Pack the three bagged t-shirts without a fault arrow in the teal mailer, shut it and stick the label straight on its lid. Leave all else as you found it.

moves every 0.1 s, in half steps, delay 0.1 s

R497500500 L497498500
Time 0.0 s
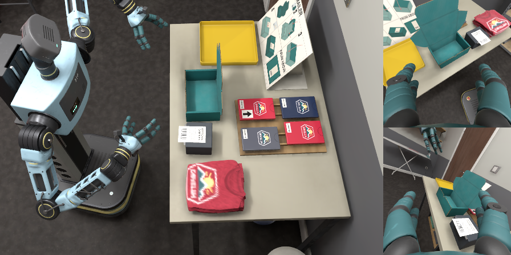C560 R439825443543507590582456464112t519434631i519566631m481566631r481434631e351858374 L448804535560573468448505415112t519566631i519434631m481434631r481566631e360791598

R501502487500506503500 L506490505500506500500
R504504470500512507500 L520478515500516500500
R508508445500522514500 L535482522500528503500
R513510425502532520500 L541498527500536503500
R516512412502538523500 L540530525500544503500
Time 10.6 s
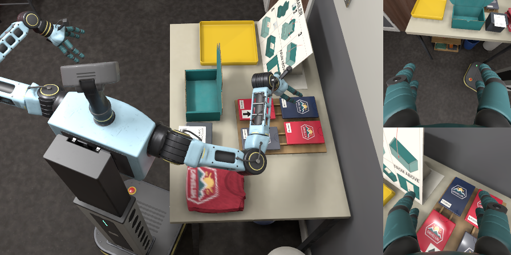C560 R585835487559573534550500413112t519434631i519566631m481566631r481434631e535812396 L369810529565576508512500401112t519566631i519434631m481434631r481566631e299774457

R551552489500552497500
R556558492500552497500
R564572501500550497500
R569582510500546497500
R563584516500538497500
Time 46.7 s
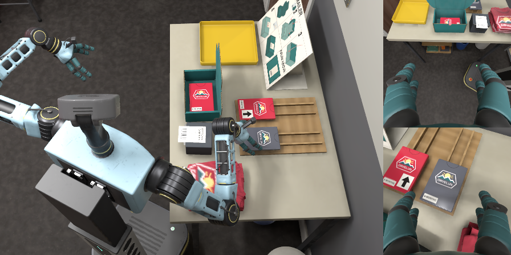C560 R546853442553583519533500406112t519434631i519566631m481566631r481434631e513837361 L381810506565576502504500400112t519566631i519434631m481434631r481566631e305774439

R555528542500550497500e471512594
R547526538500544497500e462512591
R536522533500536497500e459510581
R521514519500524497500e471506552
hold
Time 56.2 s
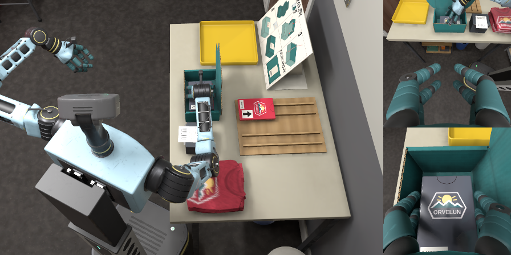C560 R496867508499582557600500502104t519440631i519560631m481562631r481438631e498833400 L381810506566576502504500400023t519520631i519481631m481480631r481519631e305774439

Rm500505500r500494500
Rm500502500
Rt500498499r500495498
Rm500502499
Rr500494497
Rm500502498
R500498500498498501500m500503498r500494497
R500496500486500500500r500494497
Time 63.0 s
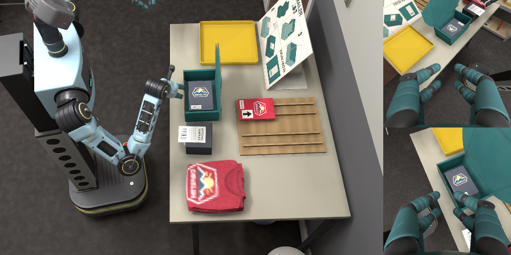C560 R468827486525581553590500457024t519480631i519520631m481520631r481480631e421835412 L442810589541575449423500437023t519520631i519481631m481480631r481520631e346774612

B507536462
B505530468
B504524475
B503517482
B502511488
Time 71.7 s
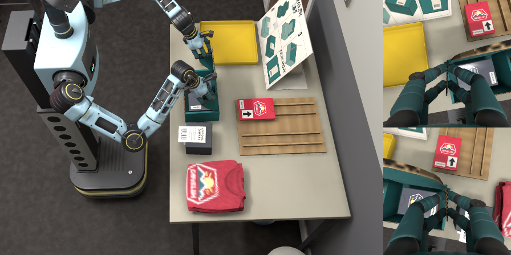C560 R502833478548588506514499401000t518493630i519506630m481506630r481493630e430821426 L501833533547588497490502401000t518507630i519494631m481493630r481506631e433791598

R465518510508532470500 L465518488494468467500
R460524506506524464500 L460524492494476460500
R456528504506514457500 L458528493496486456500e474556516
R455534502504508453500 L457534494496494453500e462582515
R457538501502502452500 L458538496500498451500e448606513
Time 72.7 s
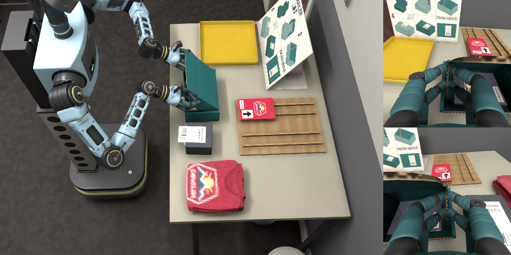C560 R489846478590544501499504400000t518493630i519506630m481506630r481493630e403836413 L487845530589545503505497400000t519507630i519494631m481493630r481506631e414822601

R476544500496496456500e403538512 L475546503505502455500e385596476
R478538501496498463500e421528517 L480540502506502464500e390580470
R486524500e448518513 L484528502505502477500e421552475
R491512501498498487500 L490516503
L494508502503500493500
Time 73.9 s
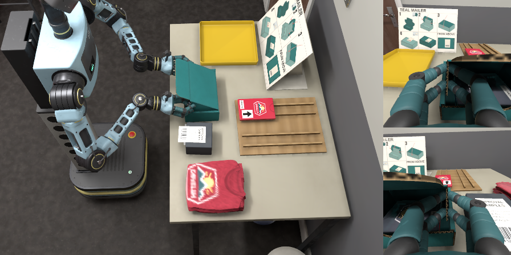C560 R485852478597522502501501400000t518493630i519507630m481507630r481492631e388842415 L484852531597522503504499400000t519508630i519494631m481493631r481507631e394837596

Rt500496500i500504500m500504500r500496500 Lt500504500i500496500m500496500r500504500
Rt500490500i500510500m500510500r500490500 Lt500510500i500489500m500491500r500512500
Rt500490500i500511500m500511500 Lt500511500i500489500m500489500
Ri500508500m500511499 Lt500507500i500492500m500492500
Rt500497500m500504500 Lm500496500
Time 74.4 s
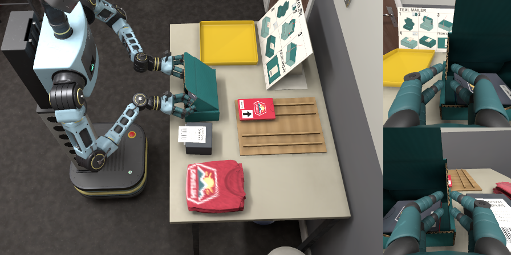C560 R485852479597522502501501400018t518483631i519517631m481517631r481483631e388842415 L484852531597522503503499400019t519518630i519483631m481483631r481517631e394837596

Ri500501500 Lt500500501
hold
R486498498501498504500m500499500 L486496500501502504500
R462494495499496513500e470500492 L462492502499504513500e473502510
R454490484498488518500e454494476 L454490515501510519500e455496527
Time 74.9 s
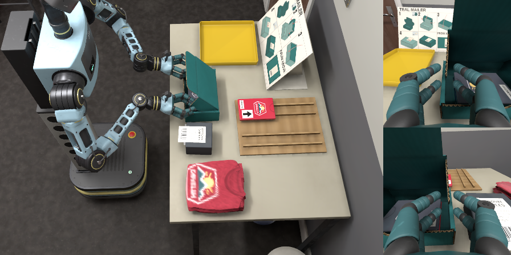C560 R484852478597525502502502400022t518481631i519519631m481520631r481481631e386842414 L482852531597525502503499400022t519519631i519481631m481481631r481519631e393837597

R464488467496476522500e460476450 L464488533503522522500e449480549
R485486454493466522500 L482488544505532524500e455460568
R500484448493458522500 L498490548506540523500e464444577
R509476450494456519500t500497500i500503500m500502500r500497500 L504490544507544520500t500512500i500488500m500489500r500511500e481428580
R511466453494454519500 L505490535506546518500t500521500i500479500m500479500r500521500
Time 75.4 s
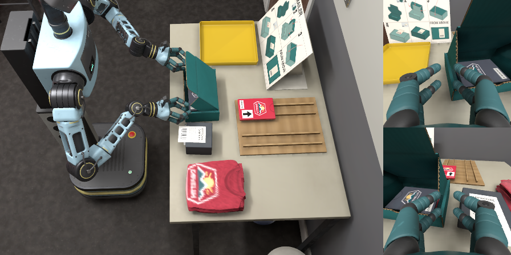C560 R480850470589540523525500403023t518481631i519520631m481520631r481481631e384831398 L478850538590541483481501402026t519521632i519479631m481479631r481521631e384829610

R511454460493452515500 L506492530506546515500m500481500
R512446465494452512500 L506494525506546515500
R512440469494452509500m500501500 L508496521508546514500
R513438474493452507500 L508496519508546514500
R512438479490452503500 L509498516508548514500
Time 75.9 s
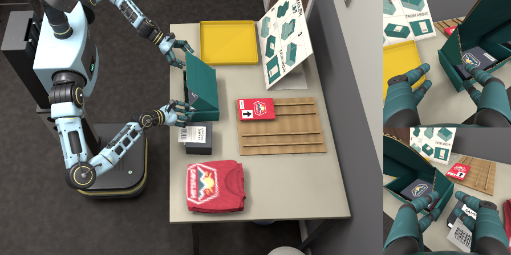C560 R482840464572549548556498417028t518478631i519522631m481522631r481478631e391804381 L479850542575551458450502414063t519540631i519461631m481460631r481540631e388810623

R511438485486452498500 L512500514508548511500
R508438494484454492500 L514502512508548511500
R504442502484456487500 L517504510509546509500
R501446512481456484500 L518504504509546509500
R497450517479458481500 L518506502510548507500
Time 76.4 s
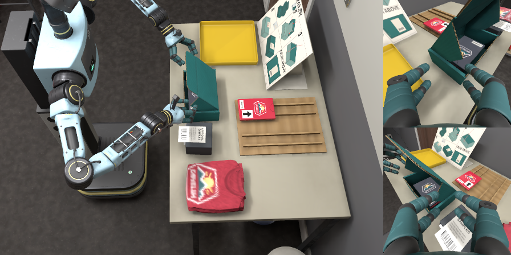C560 R483828464557553563579486440028t518478631i519522631m481522631r481478631e394793379 L482851544553560440424502435063t519540631i519460631m481460631r481540631e395800625

R495452521479460478500 L518506497509550506500
R495454523478460476500 L518508494509550506500
R493456525478460476500 L518508494508550504500
R493456525477462475500 L520510493508550504500
R494456526477462475500 L520510493508548504500
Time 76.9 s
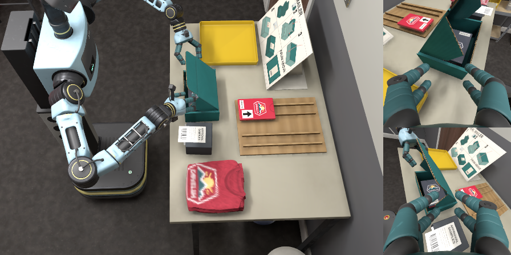C560 R482819468547555569588465468028t518478631i519522631m481522631r481478631e399794380 L486853544527566430406502465063t519540631i519460631m481460631r481540631e405804619

R494456526477462475500 L520512493510548503500
R494456536478462476500 L518510494510544503500
R494456553479464478500 L515508494510540503500
R494464571484470482500 L511506495507528503500
R493478583489482488500
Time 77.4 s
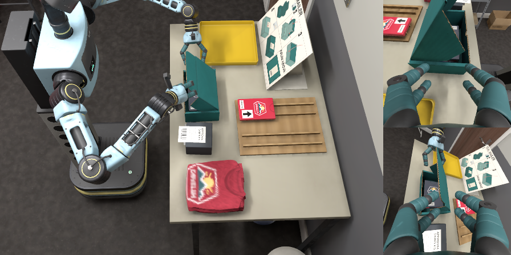C560 R481811477538559571585448498028t518478631i519522631m481522631r481478631e408797385 L489855542504570429400500495063t519540631i519460631m481460631r481540631e417807610

R495488572 L502502499503506500500
R494494546
L497498500
hold
R497500500
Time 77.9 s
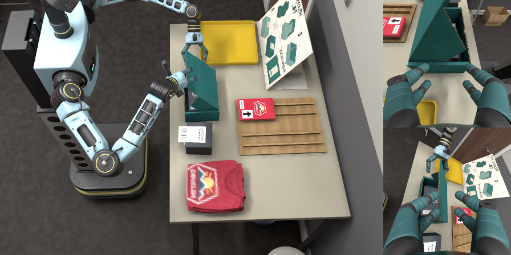C560 R481809486537560571584446502028t518478631i519522631m481522631r481478631e415800390 L490856542502571430400500498063t519540631i519460631m481460631r481540631e418807609

hold
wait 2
R498500501
L500500500
hold
hold
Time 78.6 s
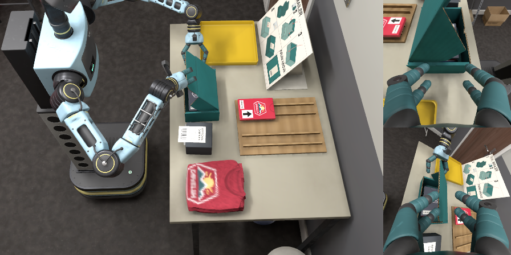C560 R481810487537559571584446502028t518478631i519522631m481522631r481478631e415800390 L490856542502571430400500498063t519540631i519460631m481460631r481540631e418807609

hold
hold
R486508500501498492500 L494514485
R476520500501498484500 L493530473500498500500
R475532510502498482500 L493536473
R486540525500498483500 L494532485
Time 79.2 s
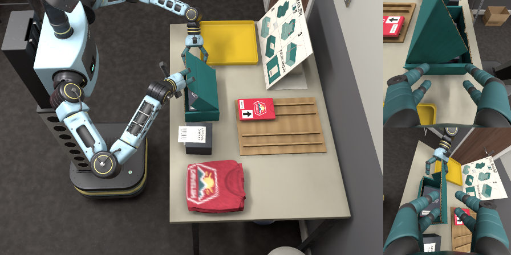C560 R479812487540557572580440502028t518478631i519522631m481522631r481478631e412801388 L489860539502571429400500497063t519540631i519460631m481460631r481540631e418809607

R503542539
R519542551 L497512500
R528544554
R531542554
R528536546
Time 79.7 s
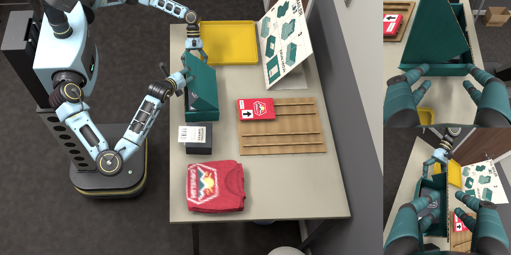C560 R482821497542555572577437503028t518478631i519522631m481522631r481478631e417808395 L489861539502570429400500497064t519540631i519460631m481460631r481540631e418810607

R523530540
R515518524 Lt499500500
R506510513 Li500499501
hold
Rt500504500i500496500m500495500r500505500
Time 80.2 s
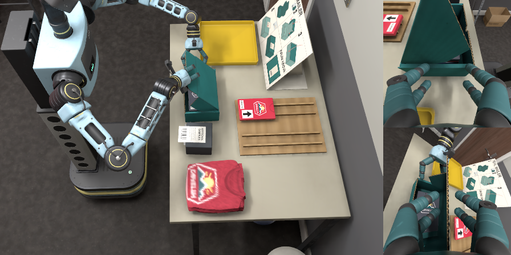C560 R485825502542555572577437503028t518478631i519522631m481522631r481478631e420811400 L489861539503570429400500496064t519541631i519461631m481460631r481540631e418810607

Lt499499500
Rt500504500i500496500
Rt500504500i500496500m500495500r500505500
Rt500504500i500496500m500495500r500505500
Rt500504500i500496500m500495500
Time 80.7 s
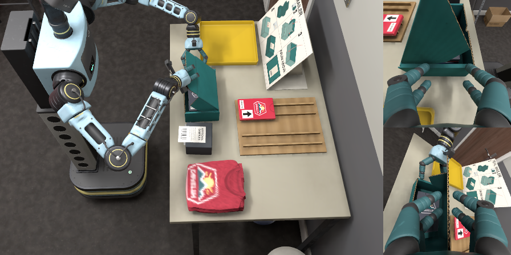C560 R485825502542555572577437503016t518484631i519517631m481515631r481485631e421811400 L489861539503570429400500496064t519540631i519460631m481460631r481540631e418810607

Rt500504500i500496500m500495500r500505500 Li500498501
Rt500504500i500496500m500495500r500505500
Rt500504500i500496500m500495500
Rt500504500i500496500m500495500r500505500
Rt500504500i500496500m500497500r500505500
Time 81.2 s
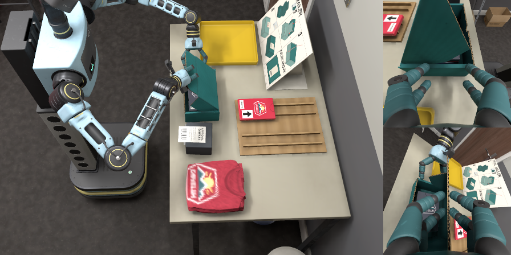C560 R485825502542555572577437503005t518490631i519511631m481510631r481491631e421811400 L489861539503570429400500496064t519540631i519460631m481460631r481540631e418810607

Rt500504500i500496500m500500499r500505500
Rt500504500i500495500m500501499r500499500
Rt500502499i500495498m500493497r500505497 Li500498500
Rt500507496i500486493m500483493r500514492
Rt500512492i500478487m500476487r500523487
Rt500514492i500478487m500476487r500523486
Rt500513493i500479488r500523487 Lt499499501
L498508497503500500500
Li500497501
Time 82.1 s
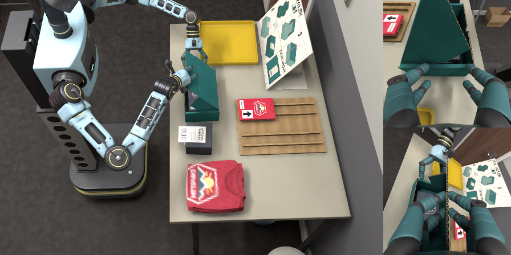C560 R485825502542555572577437503000t518494630i519507630m481507630r481494630e421811400 L489861539503570429400500496064t519540631i519460631m481460631r481540631e418810607

hold
hold
Lt499499500i500497500
hold
R499498496
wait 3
R509494496502498489500 Lt499499500
R519488496502498479500
R522488497503498466500
R519494496502498457500m500479488e484508492
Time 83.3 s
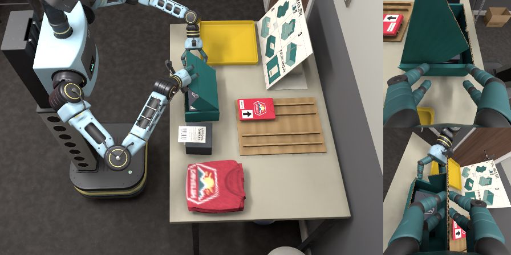C560 R487824502545552573573432503000t519494629i519508630m481506630r481493631e420811400 L489861539503570429400500496064t518540631i519460631m481460631r481540631e418810607

R509504499502498452500
R499510498503498449500
R493516500502498447500
R490518500499500447500t500510495i500477486 Lt501501500
R490518503497498448500
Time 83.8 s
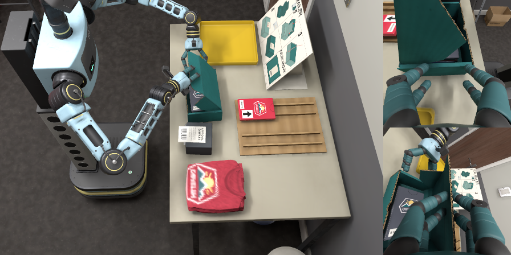C560 R488825501559533574546411502000t519496629i519510631m481506630r481493631e413817398 L489861538504570429400501496064t518539631i519459631m481460631r481540631e418810607

R492520503495498447500 Li500499501
R494522502495498447500
R496524501492500447500 Li500500501
R498524501490500448500
R501526502489502449500t500508496 Li500501500
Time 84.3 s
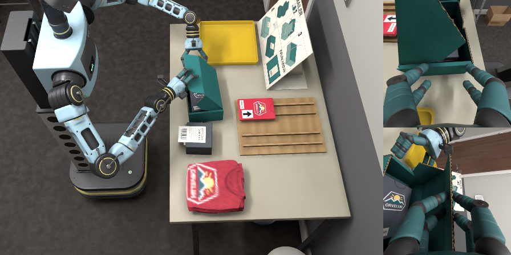C560 R487828501566511574512401505000t519497629i519510630m481506630r481492631e403827401 L489861539504570429400502496065t519540631i519458631m481460631r481540631e418810607

R504526502489502449500
R507526503489504449500
R508524501489506449500
R511524502490508448500 Li500502501
R511524502490508448500
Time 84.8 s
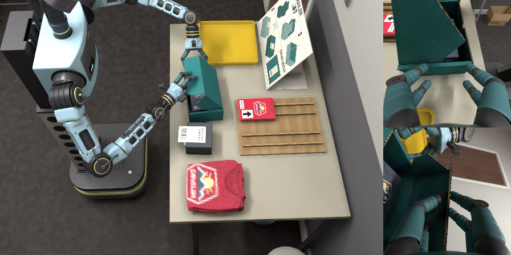C560 R487832501568492573476404511000t519496629i519509630m481506630r481492631e394837409 L489861539504571429400502496065t519540631i519459631m481460631r481540631e418810607

R511522502492508454500i500477488m500480489r500526485
R507510503497506478500 Li500502501
R501498502501502509500t500507497i500482492m500485493r500520489 Li500503501
R497486502505500531500t500503499i500494498m500495498r500507497
R494482502507498544500t500499500i500501500m500501500r500499500
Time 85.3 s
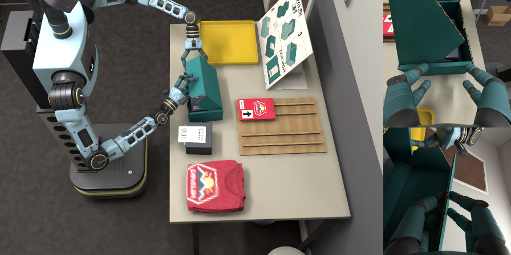C560 R488834502567482572460409515000t519495629i519509629m481506630r481492631e392840414 L489861539504570429400502496065t519540631i519459631m481460631r481540631e418810607

R493480500508498549500t500497500i500503500m500503500r500496500
R493480500509498550500t500495500i500505500m500505500r500495500
R491478501510498552500t500482501i500518501m500519500r500481499 Li500503500
R486478500509498550500t500473501i500532499m500527500r500473499
R467470499509498550500t500477501i500533498r500478499 Li500503500
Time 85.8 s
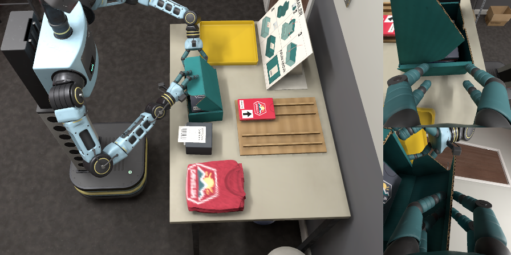C560 R487830502569501573493401508021t519483630i519521631m481517631r481481632e399831403 L490861538504570429400502496064t519540631i519459631m481460631r481540631e418810607

R446464497509498547500i500514500
R426454499509500547500t500494500i500499500r500496500 Li500503501
R420448505506502547500i500493501e508462467
R442446514502504548500e535468487 Li500504501
R473448521499504550500e563472509
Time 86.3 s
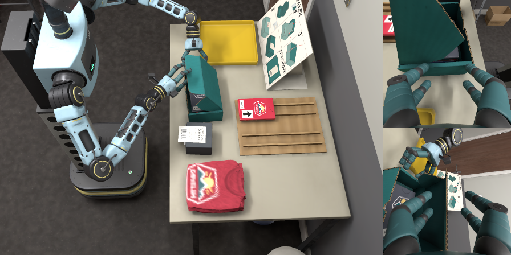C560 R475822502565520573527404502058t519464631i519538631m481535631r481464631e402823396 L489861538504570429400502496065t519540631i519459631m481460631r481540631e418810607

R500452527497504551500 Li500505500
R514456530496504550500
R522460531496504550500
R530464528493502549500
R537472525494502551500
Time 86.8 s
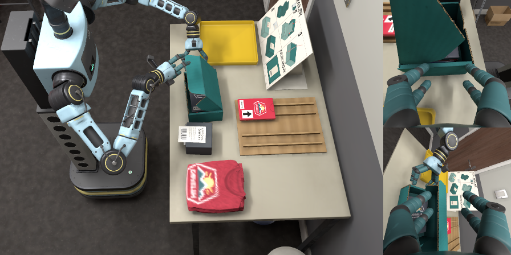C560 R476814507556544570560420502056t519464631i519536631m481536631r481464631e419819405 L490861538504570429400502496064t519540631i519460631m481460631r481540631e418810607

R547480521494502551500 Li500505500
R556488517494502551500
R559494514495502548500
R554498511496502542500
R545498508495502535500
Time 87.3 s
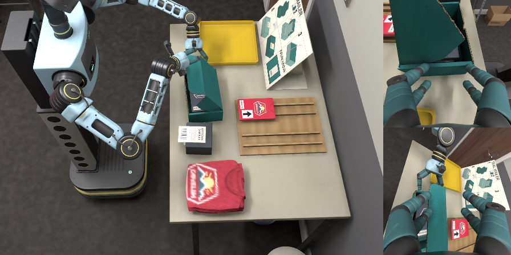C560 R486811511537564567584446504056t519464631i519536631m481536631r481464631e433812417 L490861538504570429400502496064t519540631i519460631m481460631r481540631e418810607

R530498504496502522500
hold
R504500499500502503500
hold
hold
